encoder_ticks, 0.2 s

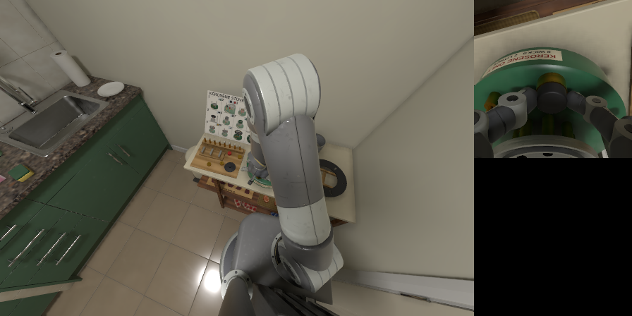R joints -45 32 -18 138 -14 2 -24, 434 144 907, 23 -6 -97, 38 92 3, 28, tips 0 -28 175, 30 95 176, 0 23 177, -30 95 176. Torso joints 854. Base. Camera 8 173 1710, 53 12 -84, 23 -97 0
1538,2414,1841,3616,1885,2065,1780,28,0,-28,175,30,95,176,0,23,177,-30,95,176,854,0,0,2048

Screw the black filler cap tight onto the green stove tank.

1535,2411,1838,3615,1886,2072,1782,31,0,-30,175,30,96,176,0,25,177,-30,96,176,855,0,0,2048
